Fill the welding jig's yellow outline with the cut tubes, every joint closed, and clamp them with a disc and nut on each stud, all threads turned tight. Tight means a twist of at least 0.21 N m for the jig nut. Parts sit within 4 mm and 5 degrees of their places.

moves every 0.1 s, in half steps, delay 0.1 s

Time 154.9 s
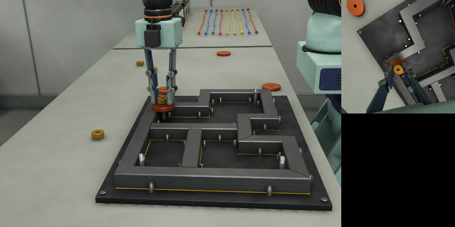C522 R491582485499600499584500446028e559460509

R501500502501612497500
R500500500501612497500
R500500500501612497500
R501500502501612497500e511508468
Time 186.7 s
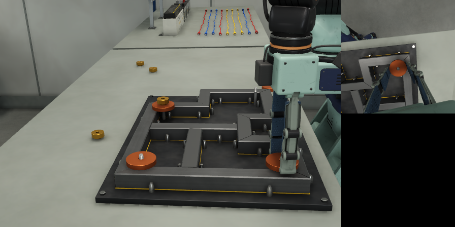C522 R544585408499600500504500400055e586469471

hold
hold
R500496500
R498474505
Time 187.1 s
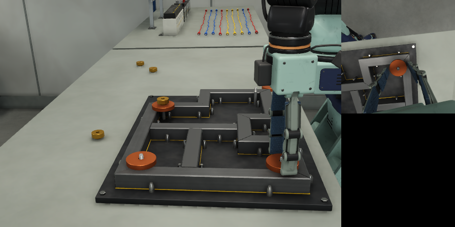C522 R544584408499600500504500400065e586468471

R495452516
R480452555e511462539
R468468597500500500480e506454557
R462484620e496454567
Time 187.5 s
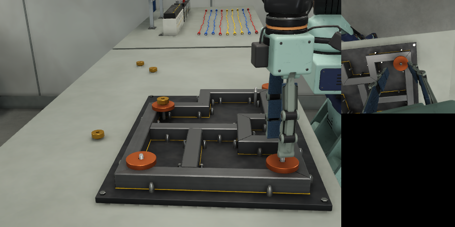C522 R541576416499600499504499400064e588461480

R458494626
R460500625
R459502628
R459500628
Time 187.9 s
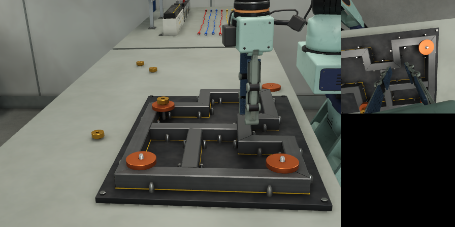C522 R532575444499600499504499400045e586452495

R459500628
R458500626
R460500625
R460500625
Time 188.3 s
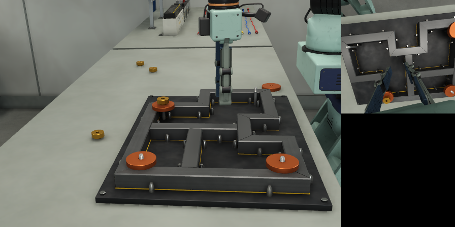C522 R523575472499600499504499400045e584449507

R459500628
R459500628
R458500626
R459500623
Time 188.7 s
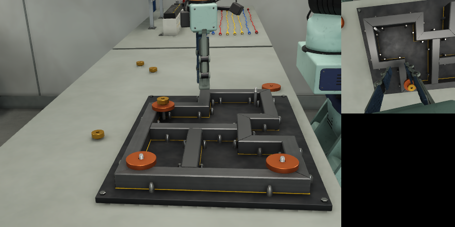C522 R514574500499600499504499400045e580448515

R457500624
R457500624e466510517
R460500625
R460500625503500501500
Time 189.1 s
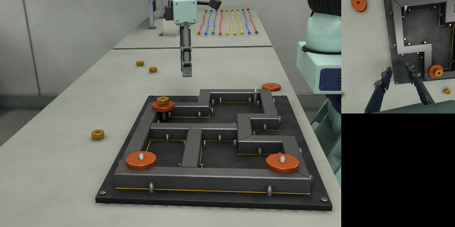C522 R505574528499600500504500400045e572450520

R459500628
R459500628
R458500626
R458502626
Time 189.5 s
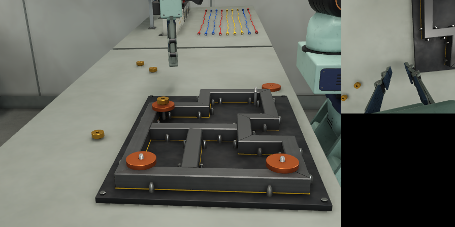C522 R496574556500600500504500400045e561455529

R459502628
R458500626
R459502623
R461514623
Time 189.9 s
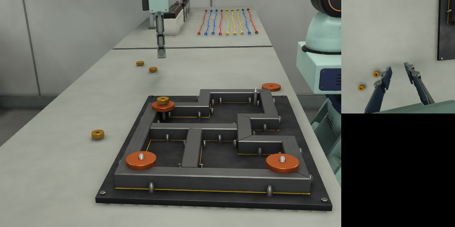C522 R486575584500600500504500400045e549464542

R465528609
R474538578
R485540541e475536521
R494524514
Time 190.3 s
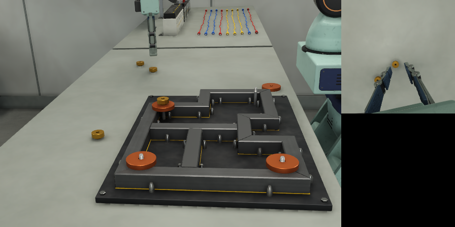C522 R480581605501600500504500400045e541476553

R496508502
R499500498
hold
R500504500
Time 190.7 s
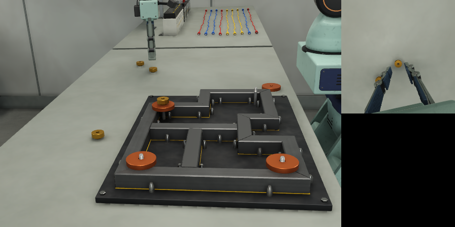C522 R480583606500600501504501400045e540476553

R500524500
R501546497
R501554497
R500550500
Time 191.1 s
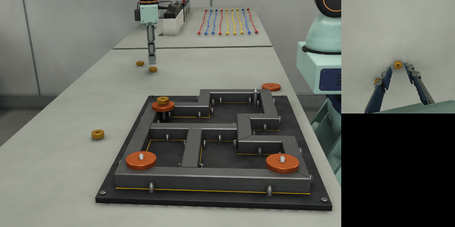C522 R480590605500600501504501400045e538479554

R500530500
hold
hold
R500498500500500500460
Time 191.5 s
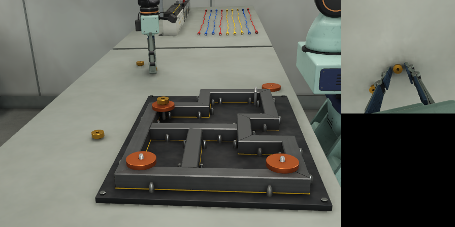C522 R480595605500600501504501400045e537481554

R500500500500500500460
R500500500500500500460
R500500500500500500464
hold
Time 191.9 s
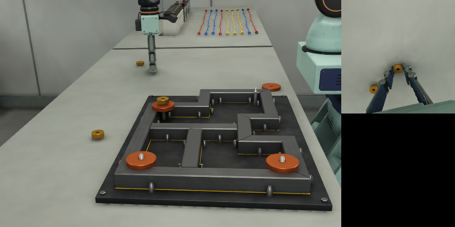C522 R480595605500600501504501400029e537481554

hold
hold
hold
R500470500
R502440495500498500500
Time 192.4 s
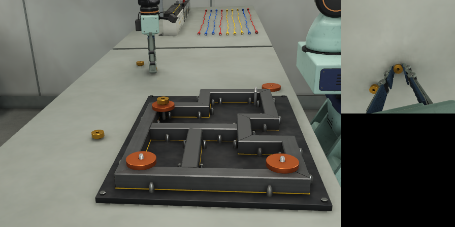C522 R480593605500600501504501400029e538480554

R510416470500482500500
R520412436500462500500
R530434404500440500500
R539462382499426498500
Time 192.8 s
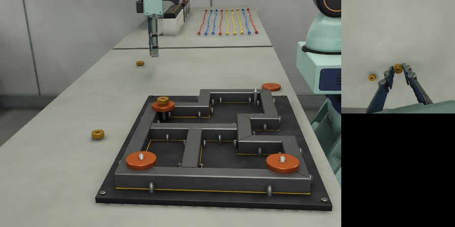C522 R484576593498600501531502405029e549466546

R542484374501420497500e557444449
R542494369501418497500e555454453
R543500367499418498500e555460462
R544500369499418498500
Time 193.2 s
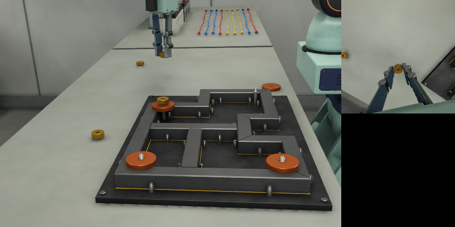C522 R493574564499600501580502440029e562454536

R543500371499420498500
R541500372499420498500
R541500372499420498500
R544500369499418498500
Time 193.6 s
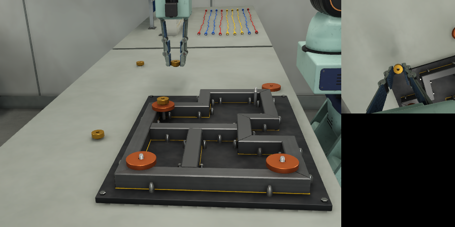C522 R502574535499600501600501498029e572449530

R542500369499420498500
R541498372497422499500
R541498372497420499500
R543500371499420498500
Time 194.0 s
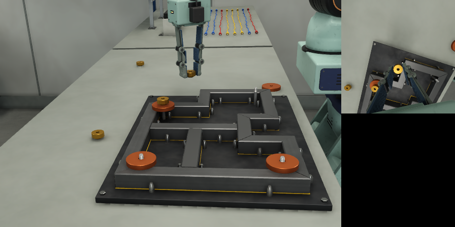C522 R512574507499600500582501557029e578447525

R542500369499420498500
R543500371499420498500
R543500371497418499500
R541500372497420499500
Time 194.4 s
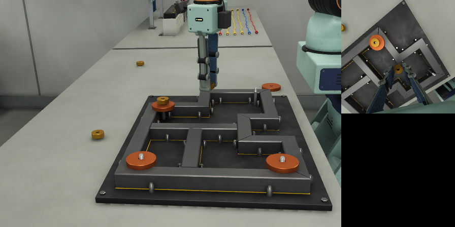C522 R522574478500600500533500594029e577448519

R540500370498420501500e483516457
R542500369498420501500e480520452
R541500372497420499500e474524453
R543500371499420498500
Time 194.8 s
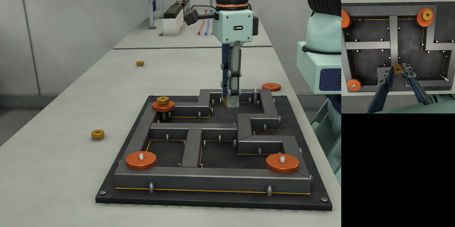C522 R531574449500600500472500596029e572453509

R542500369500420500500
R542500369498418501500
R541502377497422499500
R538504383497428499500
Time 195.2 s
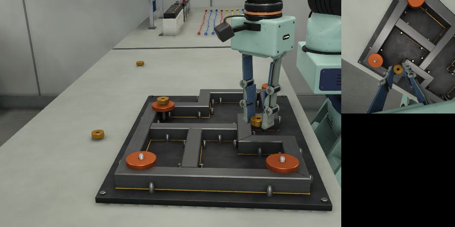C522 R541574421500600500422500562029e564462495

R528516412498446501500
R518526446498466501500
R506518477497484499500
R501506493
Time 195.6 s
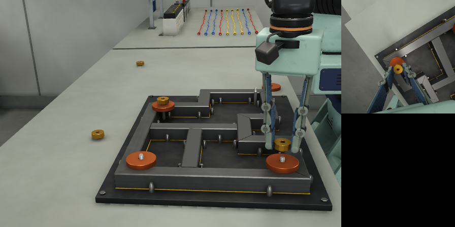C522 R545578407500600500407500536029e561470485

hold
hold
R500506500
R500510500498500501500
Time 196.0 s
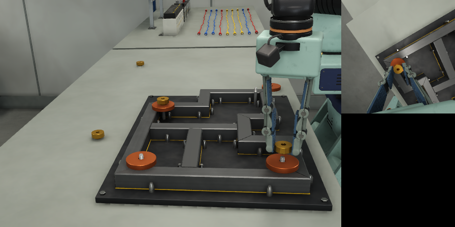C522 R545579407500600500407501537029e561470485

R500514500
R500514500
R500512500
hold
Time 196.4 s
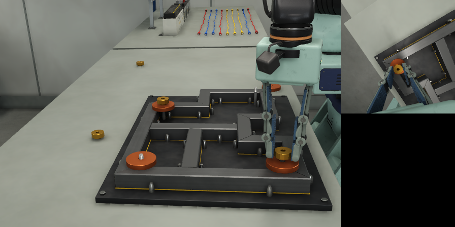C522 R545581407500600499407500537029e560471485

hold
R500502500500548500500
R500504500500594500500e530488485
R500504500500608500500
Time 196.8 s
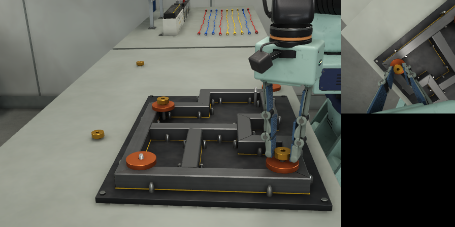C522 R545581407500600499425501566029e564470484

R500504500500610500500
R500504500500612500500
R500504500499612498500
R500504500499608498500
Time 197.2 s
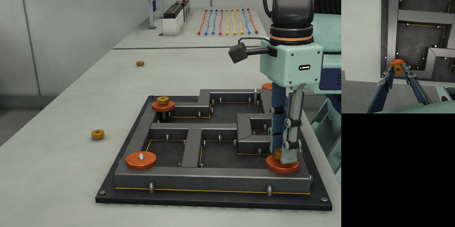C522 R545581407500600499499501600029e569468481

R499504498500610500500e532496484
R499504498500612500500
R499504498500612500500
R498504501499610498500
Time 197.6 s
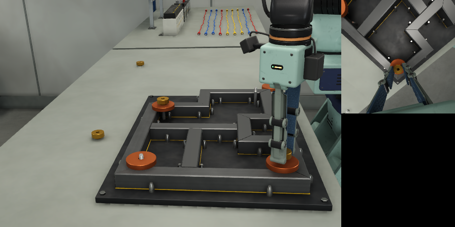C522 R545581407500600499574501568029e576467478

R498504501499610498500
R498504501502610499500e530502480
R498504501502610499500
R498504501502610499500
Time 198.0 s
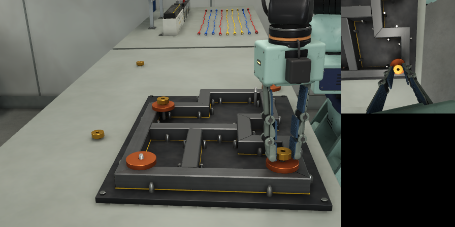C522 R544581407500600499600500490029e582467475

R498504501501610497500
R498502501501610497500
R498502501502610499500e531506482
R498502501502610499500
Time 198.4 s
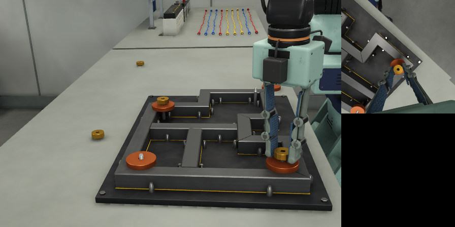C522 R544582407500600499559499419029e587468472

R498502501500608500500
R501502502500610500500
R501502502502610499500
R501502502502610499500e530514480
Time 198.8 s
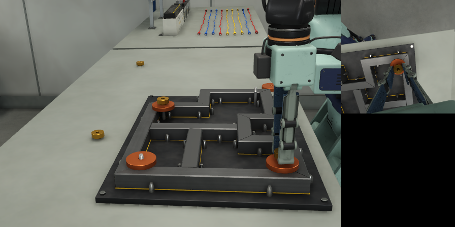C522 R544581408500600499479499402029e593469469

R501502502502608499500
R501502502502610499500
R501502502502610499500
R500502500504610498500e529520477
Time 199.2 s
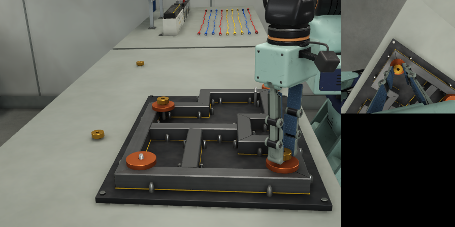C522 R544581408499600498414499450029e599471465

R500502500503608496500
R500502500502608499500
R500502500502610499500
R500502500502610499500e528524479
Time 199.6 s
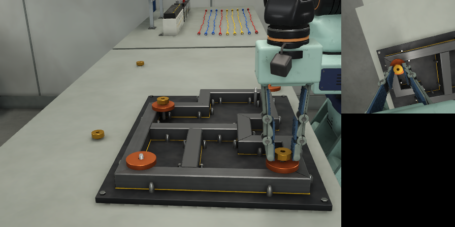C522 R544581408500600499405500531029e604475461

R500502500502602499500
R500502500502564499500
hold
hold
